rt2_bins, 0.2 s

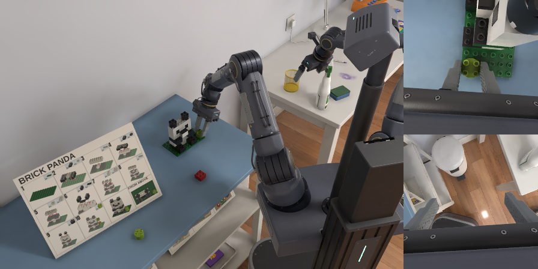R 509 -82 219, 37 13 -92, 33 -95 -1, 110. L 460 385 35, -23 34 -91, 83 56 0, 30. Base. Camera -792 570 1193, 72 -11 -68, -18 -98 -3

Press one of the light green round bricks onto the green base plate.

0 128 128 128 128 128 128 1 128 129 127 128 128 128 255 128 128 128
